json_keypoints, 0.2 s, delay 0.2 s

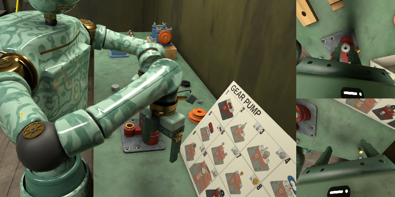R 514 -227 152, 0 0 -100, 84 -55 0, 90. L 410 66 86, 0 1 -100, 99 -13 0, 26. Base. Camera 587 -750 607, -18 85 -50, 97 23 4
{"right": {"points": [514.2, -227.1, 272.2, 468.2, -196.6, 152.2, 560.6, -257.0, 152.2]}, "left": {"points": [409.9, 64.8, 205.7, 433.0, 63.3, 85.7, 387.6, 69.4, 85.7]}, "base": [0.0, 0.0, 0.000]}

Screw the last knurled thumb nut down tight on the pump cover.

{"right": {"points": [514.3, -227.4, 272.1, 468.2, -196.9, 152.1, 560.7, -257.3, 152.0]}, "left": {"points": [409.6, 63.8, 205.1, 439.5, 60.1, 85.0, 379.3, 68.7, 85.2]}, "base": [0.0, -0.1, 0.000]}
